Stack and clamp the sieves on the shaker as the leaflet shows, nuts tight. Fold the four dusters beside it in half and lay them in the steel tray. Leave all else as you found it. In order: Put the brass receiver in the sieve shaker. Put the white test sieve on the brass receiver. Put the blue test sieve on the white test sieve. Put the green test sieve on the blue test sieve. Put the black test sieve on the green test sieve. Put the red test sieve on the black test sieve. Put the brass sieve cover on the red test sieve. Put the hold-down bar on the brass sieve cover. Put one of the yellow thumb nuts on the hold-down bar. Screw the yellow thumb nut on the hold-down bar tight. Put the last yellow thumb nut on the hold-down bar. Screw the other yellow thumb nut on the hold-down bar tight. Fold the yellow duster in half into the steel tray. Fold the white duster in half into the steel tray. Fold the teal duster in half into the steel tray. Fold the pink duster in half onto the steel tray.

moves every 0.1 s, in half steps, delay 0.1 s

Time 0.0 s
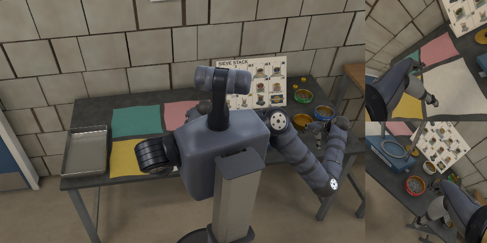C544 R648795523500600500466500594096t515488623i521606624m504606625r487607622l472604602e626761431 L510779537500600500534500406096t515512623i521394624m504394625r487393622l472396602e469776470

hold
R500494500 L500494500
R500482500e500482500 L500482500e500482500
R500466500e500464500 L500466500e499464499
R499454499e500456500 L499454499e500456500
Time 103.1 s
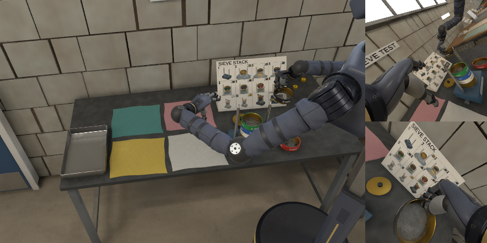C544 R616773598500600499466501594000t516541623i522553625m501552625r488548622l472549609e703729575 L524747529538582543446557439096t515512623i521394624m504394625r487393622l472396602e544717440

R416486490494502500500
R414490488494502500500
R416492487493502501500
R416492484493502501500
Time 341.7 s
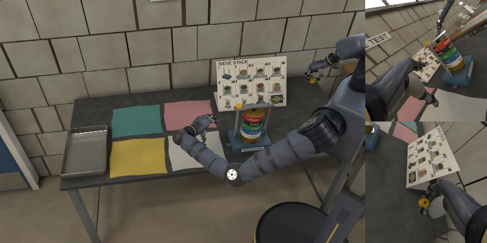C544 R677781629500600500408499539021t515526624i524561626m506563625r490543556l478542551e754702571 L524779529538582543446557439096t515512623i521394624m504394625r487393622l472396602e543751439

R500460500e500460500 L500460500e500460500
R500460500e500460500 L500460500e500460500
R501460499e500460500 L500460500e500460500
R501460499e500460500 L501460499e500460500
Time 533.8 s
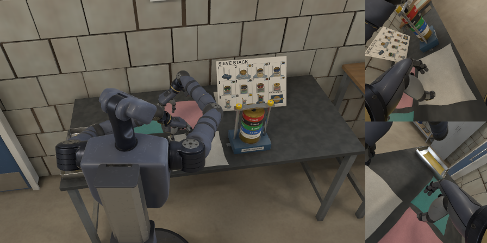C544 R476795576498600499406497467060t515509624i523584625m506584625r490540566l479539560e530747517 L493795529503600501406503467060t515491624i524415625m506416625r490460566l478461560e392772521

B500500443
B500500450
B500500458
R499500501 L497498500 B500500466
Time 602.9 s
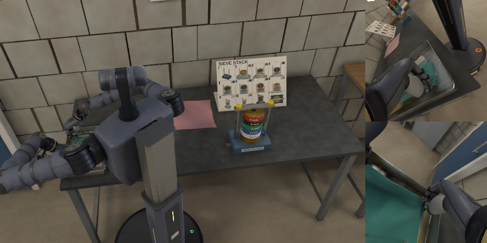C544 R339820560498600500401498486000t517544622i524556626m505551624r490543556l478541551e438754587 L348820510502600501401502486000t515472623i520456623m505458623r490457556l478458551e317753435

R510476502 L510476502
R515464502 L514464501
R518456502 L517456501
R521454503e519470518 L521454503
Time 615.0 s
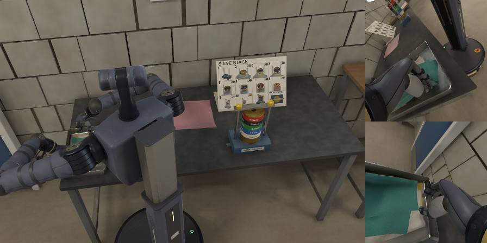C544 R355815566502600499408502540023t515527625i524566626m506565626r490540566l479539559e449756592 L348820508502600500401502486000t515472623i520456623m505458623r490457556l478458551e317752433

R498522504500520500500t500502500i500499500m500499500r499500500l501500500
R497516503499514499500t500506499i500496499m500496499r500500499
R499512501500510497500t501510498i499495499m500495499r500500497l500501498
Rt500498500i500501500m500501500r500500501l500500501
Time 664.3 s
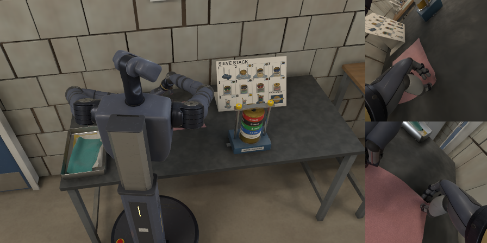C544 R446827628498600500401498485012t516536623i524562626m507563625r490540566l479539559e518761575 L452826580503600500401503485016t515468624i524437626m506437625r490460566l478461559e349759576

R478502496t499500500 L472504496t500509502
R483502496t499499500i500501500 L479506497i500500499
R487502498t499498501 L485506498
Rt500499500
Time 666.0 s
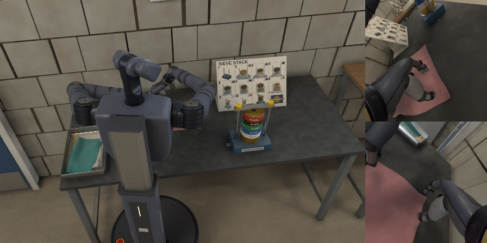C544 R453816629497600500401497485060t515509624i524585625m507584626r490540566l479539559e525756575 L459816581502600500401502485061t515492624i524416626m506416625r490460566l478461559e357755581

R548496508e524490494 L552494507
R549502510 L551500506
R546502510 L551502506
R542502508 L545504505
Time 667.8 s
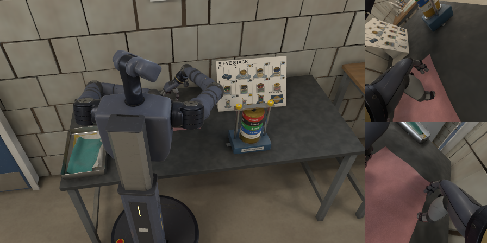C544 R469819632497600499401497485060t515509624i524585625m507584626r490540566l479539559e531757572 L480819584502600500401502485060t515491624i524416626m506416625r490460566l478461559e375759586

R501530501 L501530499
R500524500 L501526499
R500518500 L499520499
R499514499 L499514499
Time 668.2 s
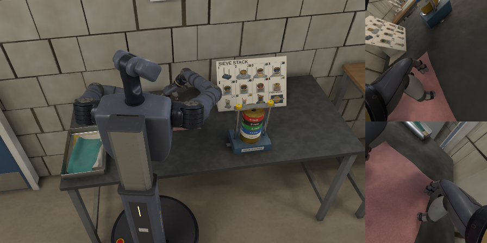C544 R469825632497600499401497485060t515509624i524585625m507584626r490540566l479539559e529760572 L480825583502600500401502485060t515491624i524416626m506416625r490460566l478461559e376762584

R500510500 L500510500
R500506500 L500506500
hold
hold
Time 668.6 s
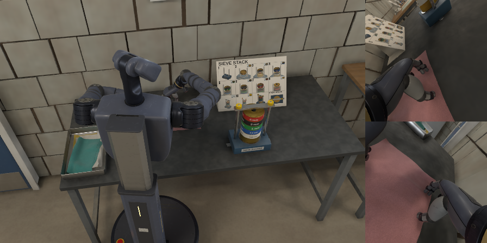C544 R468826632498600499401498485060t515509624i524585625m507584626r490540566l479539559e528761572 L480826583502600500401502485060t515491624i524416626m506416625r490460566l478461559e376763584

hold
Rt500506500i500495500m500495500 Lt500494500i500504500m500505500
hold
Rm500495500 Li500505500m500505500
R500502500t500506500i500495500m500495500 Li500505500m500505500
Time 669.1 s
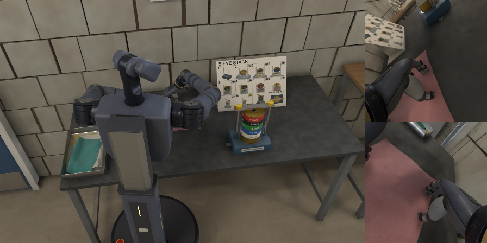C544 R469826632498600499401498485054t515510624i524580625m507580626r490540566l479539559e528761572 L480826583502600500401502485055t515490624i524420626m506420625r490460566l478461559e376763584

Ri500495500m500495500 Li500505500m500505500
Rt500501500i500495500m500494500 Lt500499500i500505500m500505500
Ri500495500m500494500 Li500506500m500505500
Ri500495500m500494500 Li500506500m500505500
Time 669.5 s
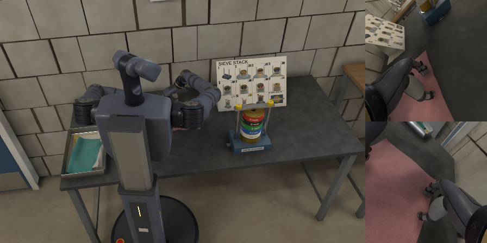C544 R469826632498600499401498485048t515511624i524574626m507574626r490540566l479539559e528761572 L480826583502600500401502485050t515491624i524425626m506426625r490460566l478461559e376763584

Ri500495500m500494500 Li500506500m500505500
Ri500494500m500494500 Li500507499m500505500
Ri500494500m500494500 Li500507499m500505500
Ri500494500m500494500 Li500507499m500505500
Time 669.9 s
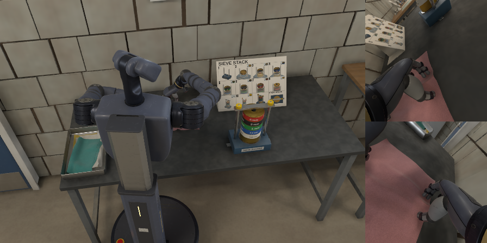C544 R469826632498600499401498485042t515510624i524568626m507567626r490540566l479539559e528761572 L480826583502600500401502485044t515491624i524432625m506432625r490460566l478461559e376763584

Ri500494500m500494499 Lm500505500
Ri500494500m500493499 Li500504500m500505500
Ri500494499m500494499 Li500503500m500505500
Ri500494500m500495500 Li500503500m500505500
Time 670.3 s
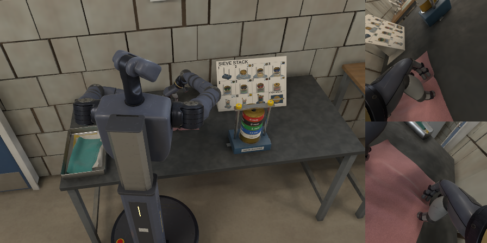C544 R469826632498600499401498485035t515510624i524561626m507560625r490540566l479539559e528761572 L480826583502600500401502485037t515491624i524437625m506439625r490460566l478461559e376763584

Ri500494500m500495500 Li500504500m500505500
Rm500495500 Lm500505500
Ri500494500m500495500 Li500504500m500505500
Ri500494499m500495500 Li500504500m500505500
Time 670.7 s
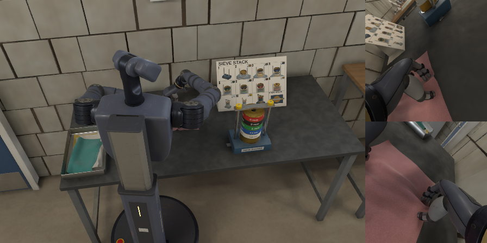C544 R469826632498600499401498485029t515511624i524555626m507554625r490540566l479539559e528761572 L480826583502600500401502485033t515491624i524441625m506444626r490460566l478461559e376763584

Ri500494499m500495500 Li500504500m500506499
Ri500494498m500495500 Li500504500m500506499
Rt500507500i500499500m500499500 Li500504500m500506499
Rt501517499i499497499m499496498r500500499l500500499 Li500505500m500505500
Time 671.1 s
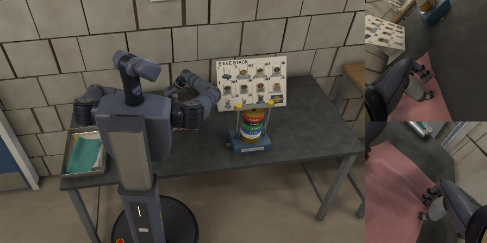C544 R469826632498600499401498485023t515511624i524548625m507550626r490540566l479539559e528761572 L480826583502600500401502485028t515490624i524445625m506449625r490460566l478461559e376763584

Rt502525496i497493497m499492495r500500497l500500498 Li500505500m500504500
Rt502530494i496489496m498489494l500500497 Li499505500
Rt502522494i497490496m499490495r500500497 Li499505499
Rt501517495r500500497l501501498 Lt501485499m499504498r500500499
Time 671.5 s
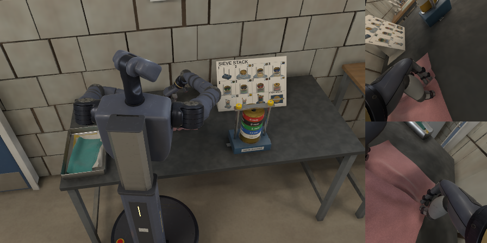C544 R468826632498600499401497485001t516529623i522544624m507544623r490540563l479539556e528761572 L480826583503600500401503485022t515490624i524451625m507453625r490460566l478461559e376763584

Rt501518495m498492496l501501498 Lt501475497i498507497m499508496r500500497l501499498
Rt501520495r500500497l501501498 Lt502468494i497509496m498510494
Rl500500498 Lt502473494i497508496r500500497l501499497
Rt501520494r500501497l500500498 Li498505497r500500497
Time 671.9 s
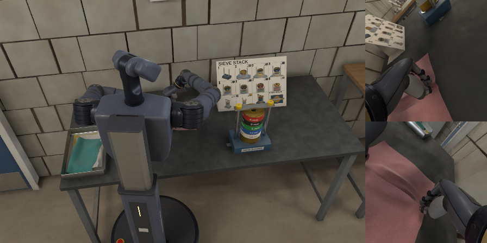C544 R468826632497600499401497485000t516529623i523543623m506545624r490540560l479540554e528761572 L479826583502600500401502485001t515474623i521459622m506458623r490460564l479460557e376763584

Rt501521494l500500498 Lt502480495r500500497l500500498
Rr500501498 Lt502480494i499505497r500500497l500500498
Rl500501499 Lt502480494r500500497l500500498
R503506500r499501499l500501499 Ll500499498
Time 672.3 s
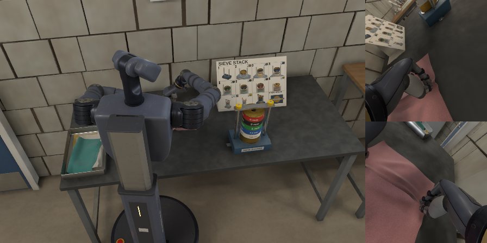C544 R468826632498600500401498485000t516529624i524544623m506545624r490541557l479540552e528761572 L480826583502600500401502485000t516472623i520457623m506458623r490460560l479460554e376763584

Lr500499497l500499498
Rt501521493l500501499 Ll500499498
Rr500501499 Ll500499498
Lr500499498
Rr500502499
Lr499499499
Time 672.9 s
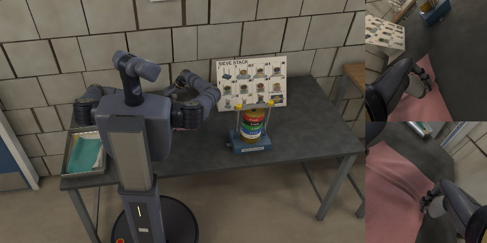C544 R468826632498600500401497485000t516529624i524544623m506545624r490543556l478542551e528761572 L480826583502600500401502485000t516472623i520457623m506458623r490458556l478458551e376763584

Lr499498499
hold
R501504501
R500500500 L500500503
R501496499 L500496503
R503490500e508488500 L501490501
R501484501 L501484501
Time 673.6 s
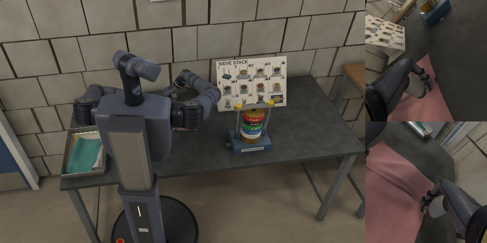C544 R469825632498600499401498485000t516529624i524544623m506545624r490543556l478542551e529760572 L480825583502600500401502485000t516471623i520457623m506458623r490457556l478458551e376762584

R500478500 L500480500
R499476499 L500476500
R500474500 L500474500
R500474500 L500474500
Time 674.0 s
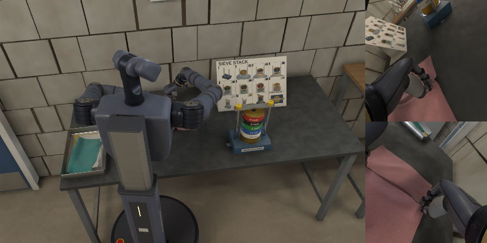C544 R469821632498600499401497485000t516530624i524544623m506545624r490543556l478542551e531757572 L480821584502600500401502485000t516471623i520457623m506458623r490457556l478458551e375760585

R500476500 L500476500
R500482500 L501482499
R500490500 L501490499
hold
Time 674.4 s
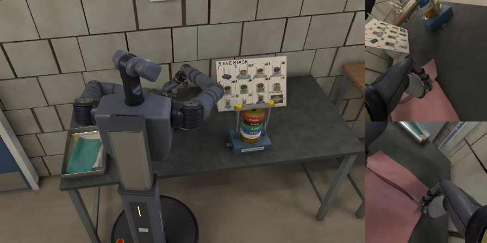C544 R469816632498600499401497485000t516530624i524544623m506545624r490543556l478542551e532756572 L480816583502600500401502485000t516471623i520457623m506458623r490457556l478458551e375758586

L500500500
hold
R499500499
hold
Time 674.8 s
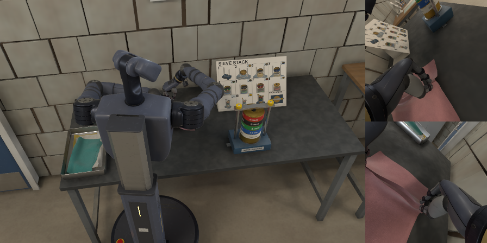C544 R469816632498600499401497485000t516530624i524544623m506545624r490543556l478542551e532756572 L480816583502600500401502485000t516471623i520457623m506458623r490457556l478458551e375758586

hold
hold
R500490500 L500490500
R500478500 L500478500
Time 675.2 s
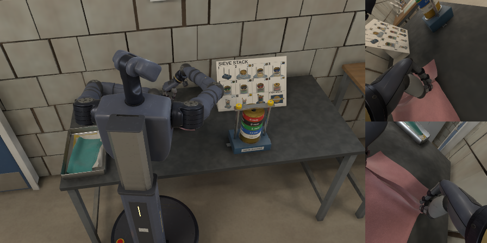C544 R469815632498600499401497485000t516530624i524544623m506545624r490543556l478542551e532755572 L480815583502600500401502485000t516471623i520457623m506458623r490457556l478458551e375757586

R500468500 L500468500
R499464499 L500464500
R499462499 L500462500
R500464500e508478503 L500464500e500472508
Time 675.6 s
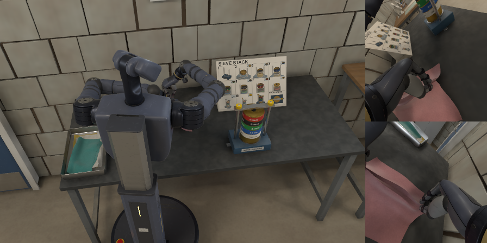C544 R468807632498600500401497485000t516530624i524544623m506545624r490543556l478542551e534752573 L480807584503600500401503485000t516471623i520457623m506458623r490457556l478458551e375753587

R500470500e507480502 L500470500
R500476500e504486502 L500476500
R499486499
hold
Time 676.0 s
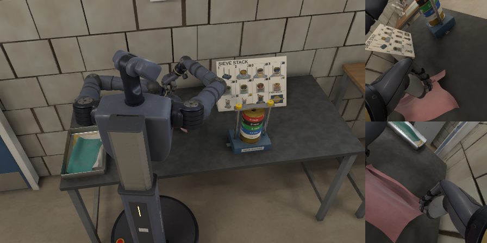C544 R468802632498600499401497485000t516530624i524544623m506545624r490543556l478542551e535749573 L480802584502600500401502485000t516471623i520457623m506458623r490457556l478458551e375749589

L500500500
hold
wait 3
R500488500 L500488500
R500476500 L501476499
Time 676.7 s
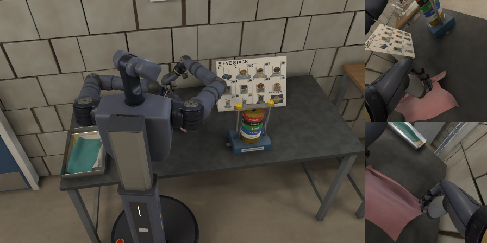C544 R468801632498600499401497485000t516530624i524544623m506545624r490543556l478542551e535749573 L480801584502600500401502485000t516471623i520457623m506458623r490457556l478458551e375749589

R500464500 L501464499
R499458499 L500456500
R499450499 L500450500
R499446499 L500446500
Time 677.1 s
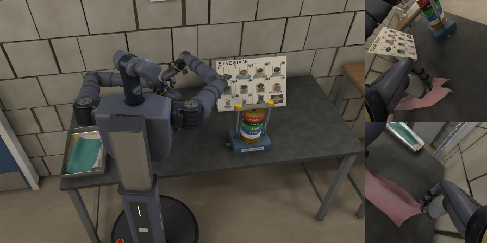C544 R468792632498600499401497485000t516530624i524544623m506545624r490543556l478542551e536745574 L480792584502600500401502485000t516471623i520457623m506458623r490457556l478458551e375744590

R500444500 L501444499
R500444500e503470503 L501444499
R500450500e501468504 L500450500
R499458499 L500458500
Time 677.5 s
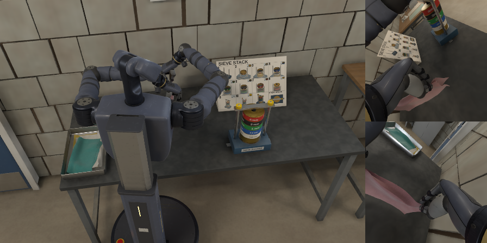C544 R468780632497600499401497486000t516530624i524544623m506545624r490543556l478542551e536738574 L480780584503600500401503485000t516471623i520457623m506458623r490457556l478458551e376737591

R500470500 L500470500
R500480500 L500480500
hold
L500498500
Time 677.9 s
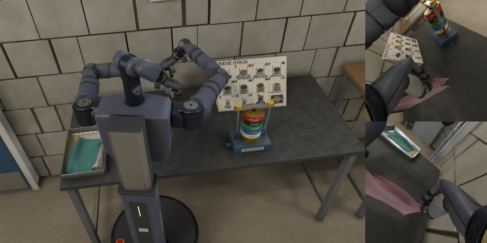C544 R468776632497600499401497486000t516530624i524544623m506545624r490543556l478542551e536736575 L480776584502600500401502485000t516471623i520457623m506458623r490457556l478458551e376735591

hold
hold
hold
hold
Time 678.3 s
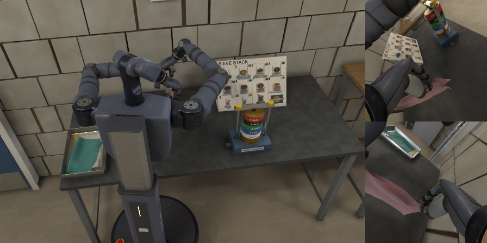C544 R468776632497600499401497485000t516530624i524544623m506545624r490543556l478542551e536736575 L480776584502600500401502485000t516471623i520457623m506458623r490457556l478458551e376735591

hold
hold
hold
hold
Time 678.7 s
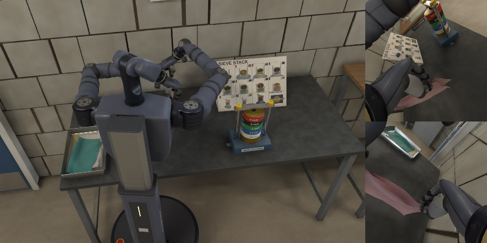C544 R468776632497600499401497485000t516530624i524544623m506545624r490543556l478542551e536736575 L480776584502600500401502485000t516471623i520457623m506458623r490457556l478458551e376735591

hold
hold
hold
hold
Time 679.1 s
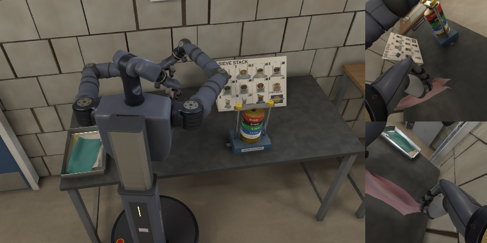C544 R468776632497600499401497485000t516530624i524544623m506545624r490543556l478542551e536736575 L480776584502600500401502485000t516471623i520457623m506458623r490457556l478458551e376735591

hold
B499500503
B498500511
B497500522
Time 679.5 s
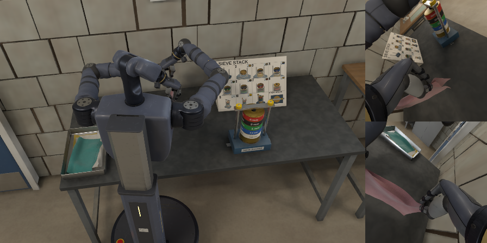C544 R467776632497600499401497484000t516530624i524544623m506545624r490543556l478542551e535736575 L479776584502600500401502484000t516471623i520457623m506458623r490457556l478458551e374735590

R496498498 B495500534
R494498500 B492500544
L496498498 B491500553
R497498497 B490499560
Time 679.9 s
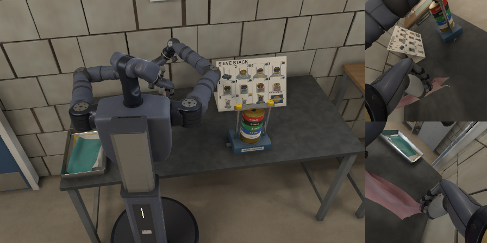C544 R447776631497600499404497472000t516530624i524544623m506545624r490543556l478542551e523736584 L466776585502600500404502471000t516471623i520457623m506458623r490457556l478458551e362735577

B489499567
R497500500 B488499571
L499500499 B487499574
L499500499 B486499577
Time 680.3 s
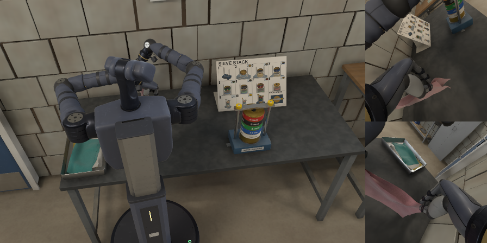C544 R416776623498600498412497452000t517529624i524544623m506545624r490543556l478542551e500736593 L445776582502600501413502451000t516471623i520456623m506458623r490457556l478458551e344735552

B487499577
B487499576
B487499573
B488499568
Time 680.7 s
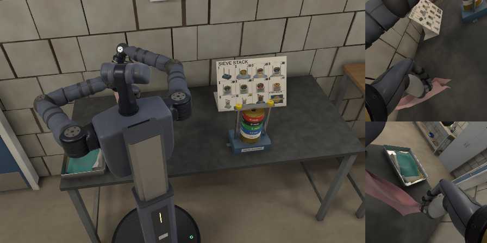C544 R385776607498600498426498433000t517529624i524544623m506545624r490543556l478542551e474736598 L423776574502600501426502432000t516471623i520456623m506458623r490457556l478458551e332735521

B490499562
B491499554
L501500501 B492500546
R503500503 B494500536
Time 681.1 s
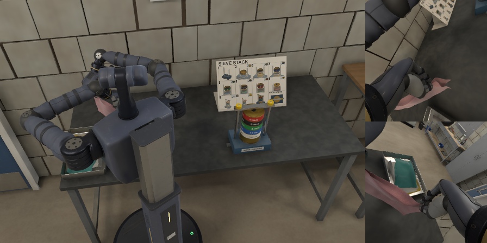C544 R366776591499600498439498421000t517529624i524544623m506545624r490543556l478542551e455736597 L408776565502600502439503421000t516471623i520456623m506458623r490457556l478458551e328735498

R504500502 B496500526
L503500503 B497500516
R503500503
R503500503
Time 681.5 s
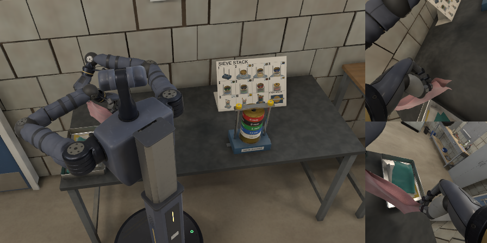C544 R361776585499600498443498418000t517529624i524544623m506545624r490543556l478542551e449736597 L404776562502600502444503418000t516471623i520456623m506458623r490457556l478458551e328735490

hold
hold
hold
hold
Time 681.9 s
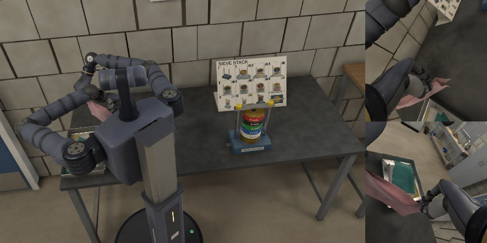C544 R361776586499600498443497418000t517529624i524544623m506545624r490543556l478542551e449736597 L405776562502600502443502418000t516471623i520456623m506458623r490457556l478458551e328735490

hold
hold
hold
hold
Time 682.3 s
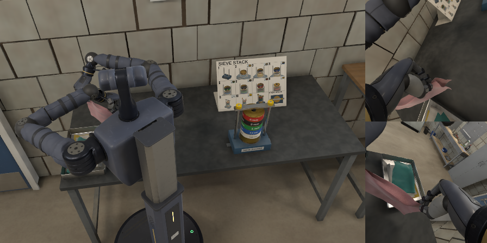C544 R361776586499600498443497418000t517529624i524544623m506545624r490543556l478542551e449736597 L405776562502600502443502418000t516471623i520456623m506458623r490457556l478458551e328735491

hold
hold
hold
hold
